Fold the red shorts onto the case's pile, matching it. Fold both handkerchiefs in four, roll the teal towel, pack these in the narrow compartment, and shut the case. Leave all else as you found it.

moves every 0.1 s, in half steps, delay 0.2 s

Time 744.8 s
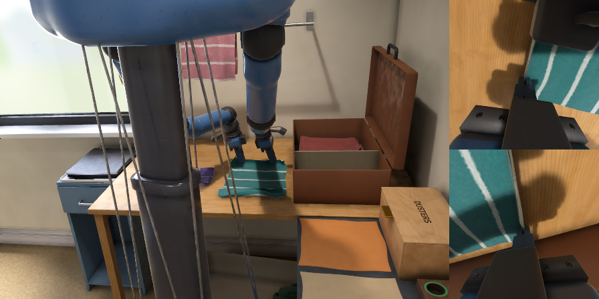C523 R540681641528596508516487598002e523601560 L505681648521597510484514402003e447609578

R502500540519500497500 L501502536517498496500
R501500546523500496500 L502502543522500495500
R500502547523500496500 L500502544523500496500
R499502545523500496500 L499502543522500498500
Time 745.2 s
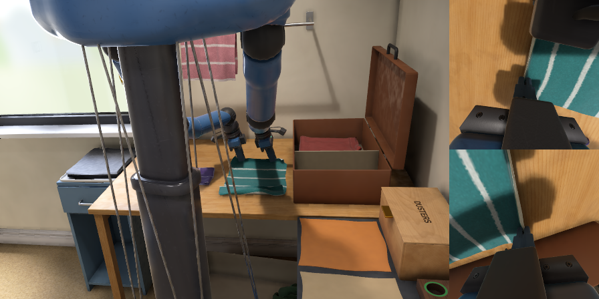C523 R540681648530594519515476596002e522600561 L505681654523595521485524404003e447609578

R500498544523500496500 L499500540522500498500
R501494538520500496500 L500494534520500496500
R499488527517500499500 L499488524517500496500
R498478510513500500500 L498478510513500497500
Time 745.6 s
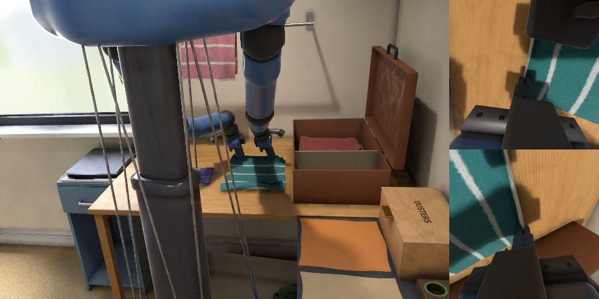C523 R540681658532589534515460591002e522597564 L505681663525590535486539409003e447609578

R496466493509500498500 L496466493509500498500
R496456480 L496456480
R494452471503500500500 L494452471503500500500
R494456468503500500500 L495456465503500500500
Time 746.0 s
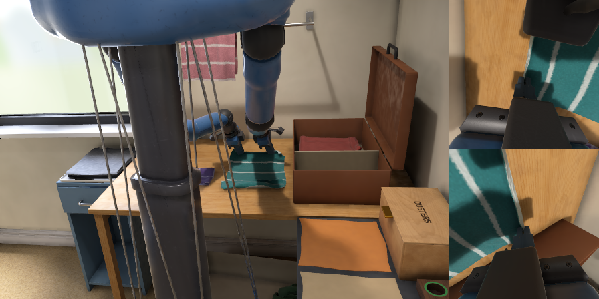C523 R540674657532586540514454588002e521604556 L505675663526587541486546412003e444612573

R493464464 L495462463
R493472457 L492472460
R493480451502500499500 L492480452502500499500
R492488447 L492488447
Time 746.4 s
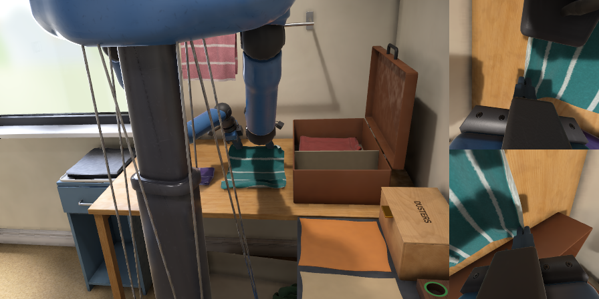C523 R538666649532585541514453587002e521611545 L503666654526587542486547413003e439616566

R492492444 L492492444503500500500
R491494442 L491494442
R490494444502500499500 L490494444
R490494444 L490494444
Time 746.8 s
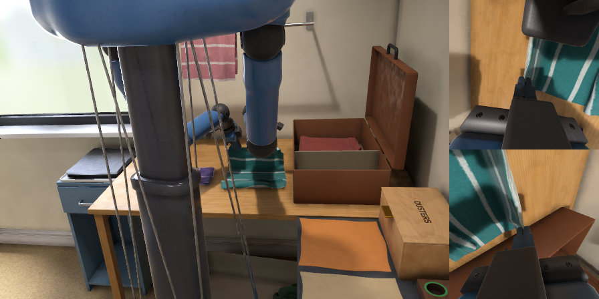C523 R537664637532585542514452587002e521616532 L501664642526586544487548413003e434619556

R491494442 L490494444
R491494442 L491494442502500499500
R490494444503500500500 L491494442
R490494444 L491494442
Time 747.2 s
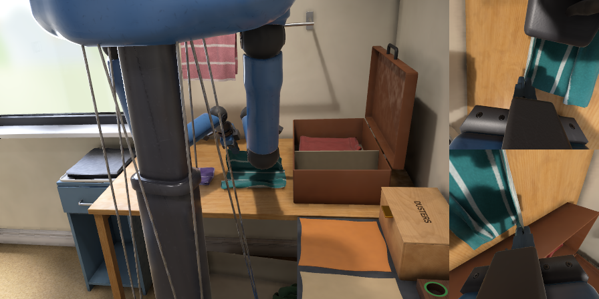C523 R534662624533584543514451586002e521620520 L499662630527586544487549414003e427621548

R491494442 L491494442501500502500
R492496444 L490496444
R492498447 L489498446
R491504448497500500500 L491504448497500500500
